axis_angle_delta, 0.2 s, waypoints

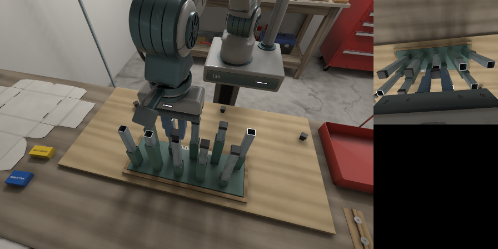R 650 -114 242, -1 0 -100, 0 -100 0, 20. Base. Camera 873 -30 559, -61 -16 -77, -24 97 -1

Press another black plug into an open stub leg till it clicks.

position: 0.0 -0.1 -0.1; gripper: 0.0
base: 0.0 0.0 0.0
